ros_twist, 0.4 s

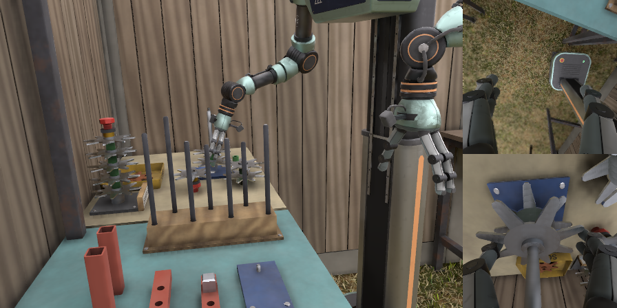R 373 -394 91, 39 -7 -92, 26 96 4, 120, tips 0 -69 145, 12 68 146, -12 68 146. L 203 363 188, 0 0 -100, 0 -100 0, 126, tips 0 75 145, 12 -74 147, -12 -74 147. Base. Camera 755 866 422, -33 -91 -25, -93 36 -5

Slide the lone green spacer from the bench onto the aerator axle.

right_twist: {linear: {x: -0.001, y: -0.001, z: 0.083}, angular: {x: 0.00, y: 0.00, z: 0.00}}
right_gripper: {position: 0.114}
right_thumb: {thumb_x: 0.000, thumb_y: 0.003, thumb_z: 0.000}
right_index: {index_x: 0.000, index_y: 0.000, index_z: 0.000}
right_middle: {middle_x: 0.000, middle_y: -0.005, middle_z: 0.000}
left_twist: {linear: {x: 0.000, y: 0.000, z: 0.000}, angular: {x: 0.00, y: 0.00, z: 0.00}}
left_gripper: {position: 0.126}
left_thumb: {thumb_x: 0.000, thumb_y: 0.000, thumb_z: 0.000}
left_index: {index_x: 0.000, index_y: 0.000, index_z: 0.000}
left_middle: {middle_x: 0.000, middle_y: 0.000, middle_z: 0.000}
cmd_vel: {linear: {x: 0.000, y: 0.000}, angular: {z: 0.000}}
